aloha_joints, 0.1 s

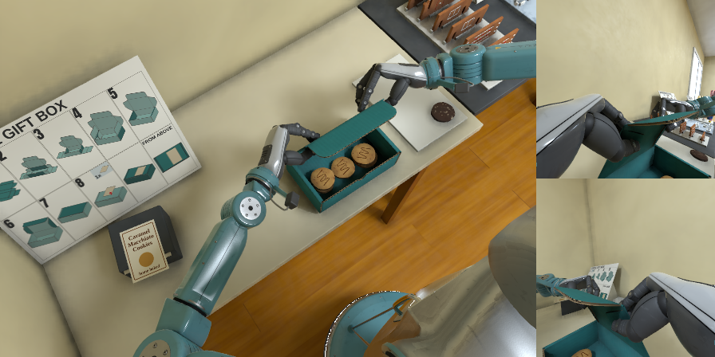R joints 82 54 -101 96 14 23 108, 514 -98 154, -13 84 -52, 84 37 39, 3, tips 15 28 124, 22 47 124, 4 46 123. L joints 60 48 -75 105 123 -4 -9, 506 32 153, -2 -87 -49, -88 25 -40, 3, tips 16 -29 124, 22 -48 125, 5 -47 125. Torso joints 293. Base. Camera 161 284 900, 38 -16 -91, -50 -86 -6
[1.045, 0.838, -1.304, 1.835, 2.146, -0.067, -0.163, 0.03, 0.016, -0.029, 0.124, 0.022, -0.048, 0.125, 0.005, -0.047, 0.125, 1.436, 0.946, -1.757, 1.678, 0.250, 0.400, 1.883, 0.03, 0.015, 0.028, 0.124, 0.022, 0.047, 0.124, 0.004, 0.046, 0.123, 0.293, 0.000, 0.000, 0.000]

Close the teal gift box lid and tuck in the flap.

[0.803, 0.796, -1.072, 1.862, 2.067, -0.110, -0.352, 0.00, 0.016, -0.046, 0.119, 0.020, -0.037, 0.120, 0.005, -0.044, 0.124, 1.280, 0.979, -1.612, 1.723, 0.261, 0.402, 1.675, 0.00, 0.015, 0.041, 0.121, 0.020, 0.037, 0.121, 0.004, 0.045, 0.122, 0.293, 0.000, 0.000, 0.000]
